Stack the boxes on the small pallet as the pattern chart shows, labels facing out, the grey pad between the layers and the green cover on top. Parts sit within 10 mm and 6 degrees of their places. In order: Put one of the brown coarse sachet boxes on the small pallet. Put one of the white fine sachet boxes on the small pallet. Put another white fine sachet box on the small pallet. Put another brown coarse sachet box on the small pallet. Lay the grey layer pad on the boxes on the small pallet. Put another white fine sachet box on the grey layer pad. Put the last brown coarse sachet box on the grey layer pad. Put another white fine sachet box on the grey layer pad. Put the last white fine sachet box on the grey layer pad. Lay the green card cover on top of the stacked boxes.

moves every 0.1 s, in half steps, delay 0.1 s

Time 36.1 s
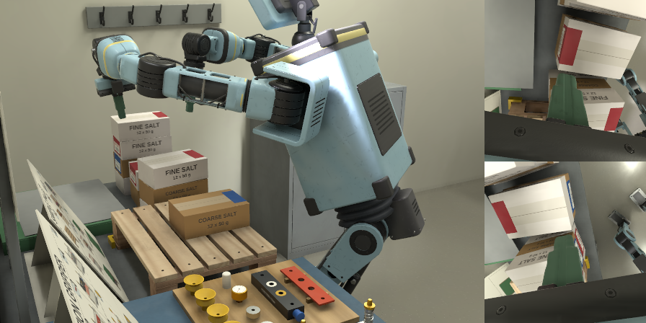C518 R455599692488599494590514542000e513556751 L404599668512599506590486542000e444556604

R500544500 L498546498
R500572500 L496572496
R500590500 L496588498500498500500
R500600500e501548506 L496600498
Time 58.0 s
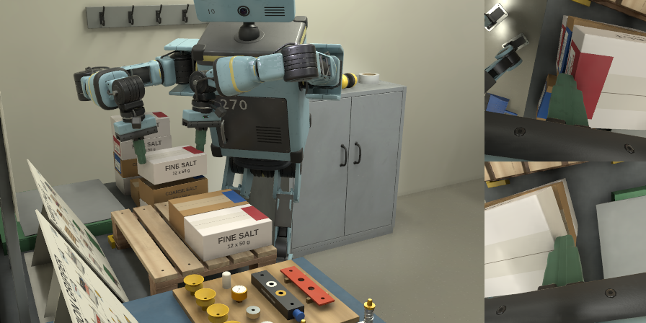C518 R426622630509599506415511448000e376576689 L466622655491599494415489448000e539551628

R543448451503502494500e540476445 L518444430
R552478428503504494500e557488431 L529474404497504506500
R557496415 L534490392497506506500
R559496415501502494500 L534492392497506506500
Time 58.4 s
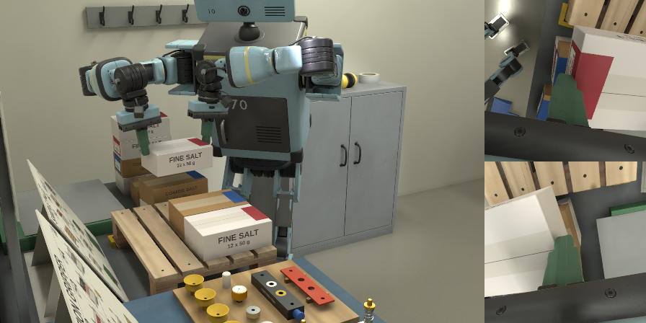C518 R432613617510599506413512451000e383570679 L473614641491599494414489451000e550547626

R558498421502504496500 L535494397497504506500
R556496425502504496500 L532492406497504508500
R548496442 L522492425
R538496464501500494500 L510492447497502506500
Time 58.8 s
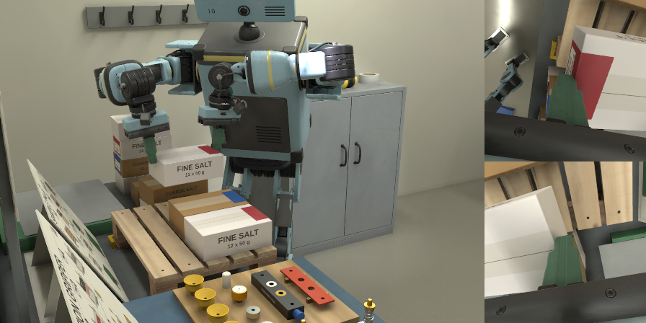C518 R440613599509599506412511455000e399569665 L482614621490599495412489454000e563550623

R526496485 L499492470
hold
hold
hold
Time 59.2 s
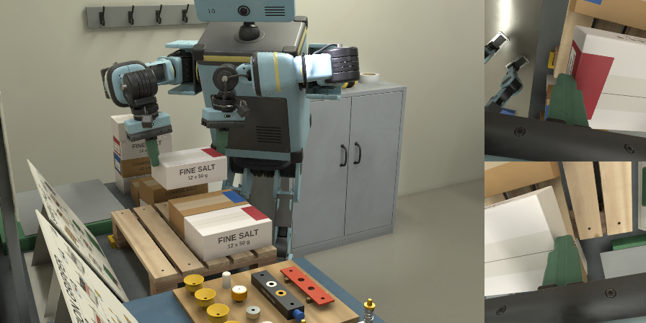C518 R442613595510599506411511455000e406568662 L484614617490599495412489454000e566551623

R521514508499502494500 L491508491495504507500e500500500
R521534512499506492500 L495526489495508507500e502510498
R521552512 L493544491e502522496
R521560506 L489554493497504506500
